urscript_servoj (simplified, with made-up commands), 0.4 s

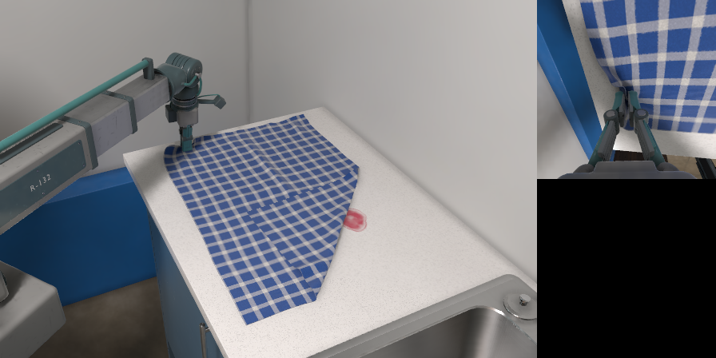R joints -2 89 114 114 6 -84 40, 756 50 934, 8 12 -99, -62 -78 -14, 5. Torso joints 681. Base. Camera -268 -745 1726, 72 38 -58, 47 -88 1
servoj([-0.0346, 1.5535, 0.114, 0.114, 0.1132, -1.4694, 0.6982])
rq_move(242)
set_torso([0.681])
set_base([0.000, 0.000, 0.0000])

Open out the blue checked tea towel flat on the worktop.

servoj([-0.0345, 1.5724, 0.114, 0.114, 0.1131, -1.4883, 0.7001])
rq_move(158)
